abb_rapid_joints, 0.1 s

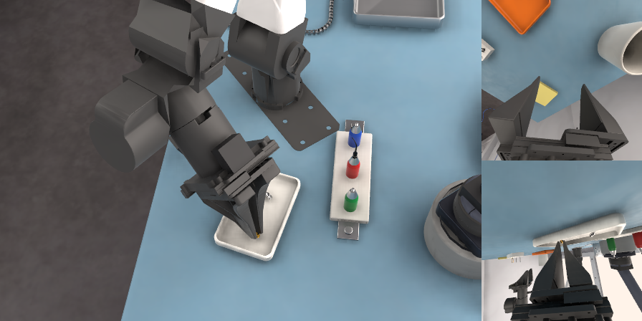R joints 23 -20 152 34 43 -73, 200 -136 867, -14 74 -66, -98 -20 -2, 7. L joints 1 26 75 80 91 1, 397 296 959, -3 2 -100, 0 100 2, 75. Camera 334 140 1470, -24 -50 -83, -85 52 -7
T_ROB_R: MoveAbsJ [22.8,-19.6,151.7,34.5,42.7,-73.5], vmax, fine, tool0;
T_ROB_R: g_MoveTo 6.6;
T_ROB_L: MoveAbsJ [1.1,26.3,75.2,80.3,91.1,1.2], vmax, fine, tool0;
T_ROB_L: g_MoveTo 75.0;

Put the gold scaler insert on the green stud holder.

T_ROB_R: g_MoveTo 0.0;
